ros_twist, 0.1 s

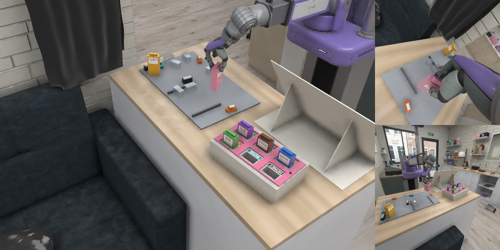R 639 4 1073, -8 10 -99, 37 -92 -12, 21, tips 15 26 122, 23 61 123, 6 62 123, -8 29 64, -17 31 57. Base. Camera 1454 959 1869, -44 -61 -65, -82 58 1

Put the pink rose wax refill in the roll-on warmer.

twist: {linear: {x: 0.071, y: 0.194, z: 0.039}, angular: {x: -0.02, y: 0.05, z: 0.70}}
gripper: {position: 0.006}
thumb: {thumb_x: 0.000, thumb_y: 0.000, thumb_z: 0.000}
index: {index_x: 0.000, index_y: 0.000, index_z: 0.000}
middle: {middle_x: 0.000, middle_y: 0.000, middle_z: 0.000}
ring: {ring_x: 0.000, ring_y: 0.000, ring_z: 0.000}
little: {little_x: 0.000, little_y: 0.000, little_z: 0.000}
cmd_vel: {linear: {x: 0.000, y: 0.000}, angular: {z: 0.00}}
